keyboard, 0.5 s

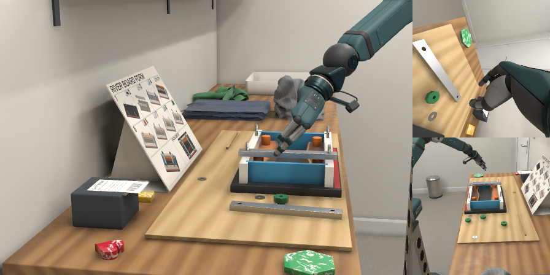R 157 311 1223, -57 81 16, -28 0 -96, 25, tips 15 19 125, 15 74 126, 6 44 74. Base. Camera 462, 0 23 97, 100 1 0

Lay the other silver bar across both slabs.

> d9 f38 s18 q1
